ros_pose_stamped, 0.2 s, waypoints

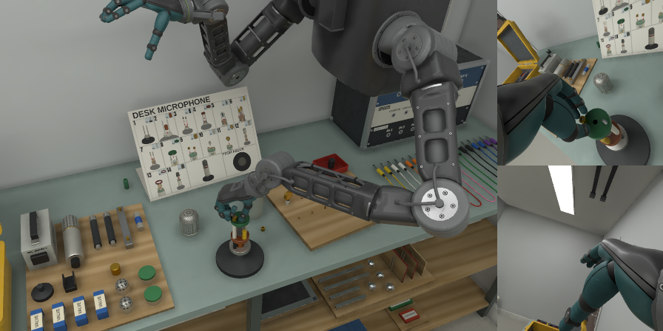R 582 -62 629, 76 31 -57, 61 -7 79, 96, tips 15 -12 123, 21 106 124, 4 106 125, -13 107 122. L 413 123 187, -1 0 -100, -74 67 1, 17, tips 15 -31 124, 24 -63 125, 6 -63 125, -10 -40 66. Base. Camera 734 885 1009, -33 -71 -62, -91 41 2
right_pose: {position: {x: 0.5824, y: -0.0622, z: 0.6289}, orientation: {x: 0.599, y: 0.652, z: 0.418, w: 0.200}}
right_gripper: {position: 0.0960}
right_thumb: {thumb_x: 0.0150, thumb_y: -0.0121, thumb_z: 0.1231}
right_index: {index_x: 0.0211, index_y: 0.1057, index_z: 0.1242}
right_middle: {middle_x: 0.0040, middle_y: 0.1063, middle_z: 0.1253}
right_ring: {ring_x: -0.0125, ring_y: 0.1067, ring_z: 0.1216}
left_pose: {position: {x: 0.4129, y: 0.1230, z: 0.1869}, orientation: {x: 0.404, y: -0.915, z: -0.002, w: 0.002}}
left_gripper: {position: 0.0170}
left_thumb: {thumb_x: 0.0150, thumb_y: -0.0308, thumb_z: 0.1243}
left_index: {index_x: 0.0237, index_y: -0.0628, index_z: 0.1249}
left_middle: {middle_x: 0.0063, middle_y: -0.0628, middle_z: 0.1255}
left_ring: {ring_x: -0.0102, ring_y: -0.0403, ring_z: 0.0657}
base: {forward: 0.0000, left: 0.0000, turn_left: 0.000}

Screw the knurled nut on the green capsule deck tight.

right_pose: {position: {x: 0.5825, y: -0.0626, z: 0.6289}, orientation: {x: 0.599, y: 0.652, z: 0.418, w: 0.201}}
right_thumb: {thumb_x: 0.0149, thumb_y: -0.0120, thumb_z: 0.1231}
left_pose: {position: {x: 0.4141, y: 0.1233, z: 0.1877}, orientation: {x: 0.761, y: -0.649, z: 0.001, w: -0.004}}
left_gripper: {position: 0.0172}
left_thumb: {thumb_x: 0.0150, thumb_y: -0.0309, thumb_z: 0.1243}
left_index: {index_x: 0.0237, index_y: -0.0627, index_z: 0.1249}
left_middle: {middle_x: 0.0063, middle_y: -0.0627, middle_z: 0.1254}
left_ring: {ring_x: -0.0102, ring_y: -0.0403, ring_z: 0.0658}
base: {forward: 0.0002, left: 0.0000, turn_left: 0.000}
